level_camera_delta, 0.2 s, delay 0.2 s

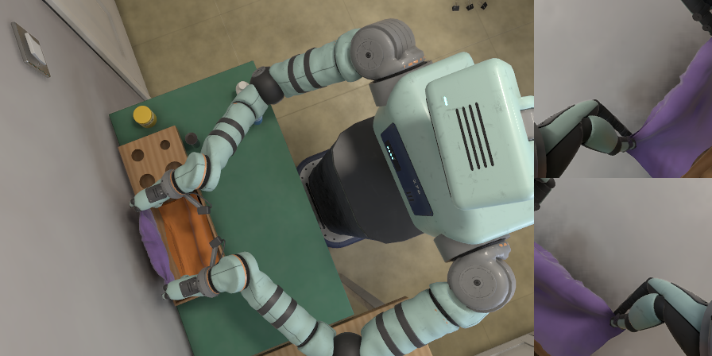R -302 982 36, -50 85 -18, -79 -53 -30, 0, tips 12 31 106, 14 42 105, 6 38 53. L -231 994 -153, -49 85 -19, 80 53 29, 0, tips 12 -31 105, 14 -43 105, 5 -38 53. Base. Camera 1165, 0 99 11, 100 0 0

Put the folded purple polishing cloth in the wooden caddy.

R499512499499500501500t502519493i503485493m500499501 L494512497500500501501t501484494i503514494m500500500 B500500500
